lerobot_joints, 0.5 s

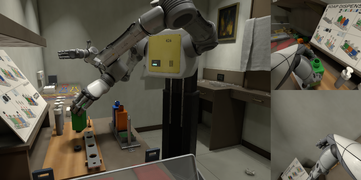R joints -28 45 55 114 -79 43 -123, 411 -560 375, 76 65 -3, 65 -76 -9, 104, tips 9 -10 133, 25 112 135, 7 113 135, -11 113 131. L joints 100 30 -103 100 -141 61 -19, 665 -59 152, 34 -55 -77, -85 -52 -1, 40, tips 14 -22 134, 25 -78 136, 7 -78 135, -12 -78 132. Torso joints 723. Base. Camera 1033 572 361, -74 -65 -20, -66 75 -1
{"right_j1.pos": -27.8, "right_j2.pos": 44.8, "right_j3.pos": 55.0, "right_j4.pos": 113.5, "right_j5.pos": -79.4, "right_j6.pos": 43.3, "right_j7.pos": -122.7, "right_grip.pos": 100, "right_thumb_x.pos": 8.8, "right_thumb_y.pos": -10.0, "right_thumb_z.pos": 133.1, "right_index_x.pos": 24.9, "right_index_y.pos": 112.2, "right_index_z.pos": 134.9, "right_middle_x.pos": 6.5, "right_middle_y.pos": 112.7, "right_middle_z.pos": 135.3, "right_ring_x.pos": -11.4, "right_ring_y.pos": 113.1, "right_ring_z.pos": 131.3, "left_j1.pos": 99.7, "left_j2.pos": 30.2, "left_j3.pos": -103.4, "left_j4.pos": 99.6, "left_j5.pos": -141.5, "left_j6.pos": 61.5, "left_j7.pos": -18.8, "left_grip.pos": 38, "left_thumb_x.pos": 13.9, "left_thumb_y.pos": -22.4, "left_thumb_z.pos": 134.0, "left_index_x.pos": 24.6, "left_index_y.pos": -78.2, "left_index_z.pos": 135.5, "left_middle_x.pos": 6.8, "left_middle_y.pos": -78.4, "left_middle_z.pos": 135.4, "left_ring_x.pos": -11.8, "left_ring_y.pos": -78.3, "left_ring_z.pos": 131.6, "t1.pos": 723.5, "forward.pos": 0.0, "left.pos": 0.0, "turn_left.pos": 0.0}

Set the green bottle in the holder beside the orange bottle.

{"right_j1.pos": -27.8, "right_j2.pos": 44.9, "right_j3.pos": 55.0, "right_j4.pos": 113.4, "right_j5.pos": -79.3, "right_j6.pos": 43.3, "right_j7.pos": -122.8, "right_grip.pos": 100, "right_thumb_x.pos": 8.8, "right_thumb_y.pos": -9.9, "right_thumb_z.pos": 133.1, "right_index_x.pos": 24.9, "right_index_y.pos": 112.2, "right_index_z.pos": 134.9, "right_middle_x.pos": 6.5, "right_middle_y.pos": 112.7, "right_middle_z.pos": 135.4, "right_ring_x.pos": -11.4, "right_ring_y.pos": 113.1, "right_ring_z.pos": 131.4, "left_j1.pos": 101.4, "left_j2.pos": 45.1, "left_j3.pos": -109.0, "left_j4.pos": 109.4, "left_j5.pos": -150.3, "left_j6.pos": 37.0, "left_j7.pos": -29.0, "left_grip.pos": 24, "left_thumb_x.pos": 17.9, "left_thumb_y.pos": -62.9, "left_thumb_z.pos": 119.0, "left_index_x.pos": 22.6, "left_index_y.pos": -55.1, "left_index_z.pos": 128.5, "left_middle_x.pos": 6.3, "left_middle_y.pos": -63.8, "left_middle_z.pos": 130.8, "left_ring_x.pos": -11.5, "left_ring_y.pos": -71.4, "left_ring_z.pos": 129.9, "t1.pos": 723.2, "forward.pos": -0.2, "left.pos": 0.0, "turn_left.pos": 0.0}
